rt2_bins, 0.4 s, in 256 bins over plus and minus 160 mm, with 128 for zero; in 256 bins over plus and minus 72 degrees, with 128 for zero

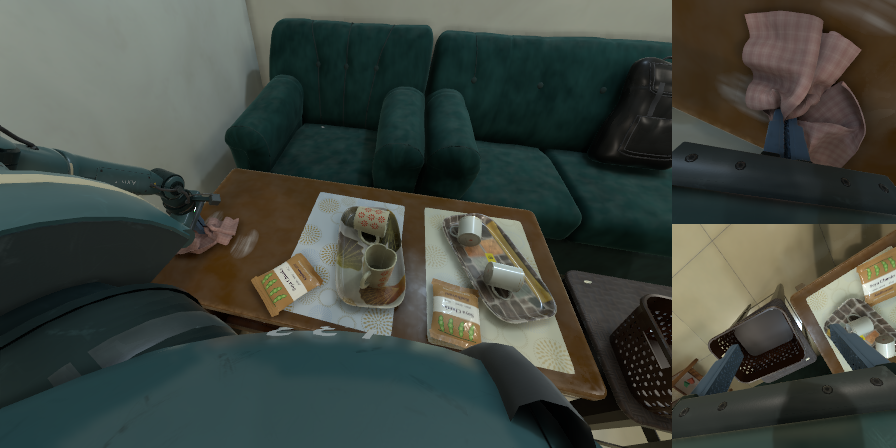R 424 -402 844, 0 0 -100, 0 100 0, 110. L 302 645 519, 13 13 -98, -86 -47 -17, 3. Base. Head 32 49. Camera 96 40 1099, 56 35 -75, 52 -85 0

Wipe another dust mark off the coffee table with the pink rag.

0 128 128 128 128 128 128 0 188 160 128 132 125 128 255 128 128 128 128 128
